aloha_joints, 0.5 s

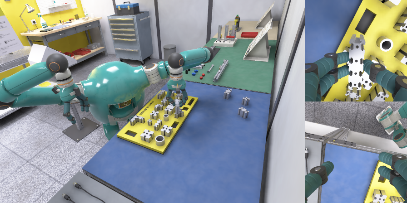R joints 156 89 -74 122 -48 108 112, 357 -218 211, 0 1 -100, -79 62 1, 67, tips 0 -43 146, 12 41 147, -12 41 147. L joints 129 96 -62 130 -61 101 -48, 381 249 113, 1 0 -100, -45 -89 0, 15, tips 0 16 144, 12 -16 146, -12 -16 146. Torso joints 256. Base. Camera 1081 -128 655, -79 27 -55, 39 91 -11
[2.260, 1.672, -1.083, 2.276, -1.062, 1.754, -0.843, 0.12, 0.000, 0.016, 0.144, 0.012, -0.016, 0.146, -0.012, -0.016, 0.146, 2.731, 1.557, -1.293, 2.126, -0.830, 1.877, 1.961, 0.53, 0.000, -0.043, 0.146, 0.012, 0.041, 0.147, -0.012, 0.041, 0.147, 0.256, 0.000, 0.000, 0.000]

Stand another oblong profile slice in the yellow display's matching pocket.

[2.203, 2.235, -1.131, 2.398, -1.021, 1.730, -1.670, 0.00, 0.000, 0.005, 0.139, 0.012, -0.006, 0.143, -0.012, -0.006, 0.143, 2.731, 1.556, -1.293, 2.126, -0.830, 1.879, 1.961, 0.54, 0.000, -0.043, 0.146, 0.012, 0.042, 0.147, -0.012, 0.041, 0.147, 0.256, 0.000, 0.000, 0.000]
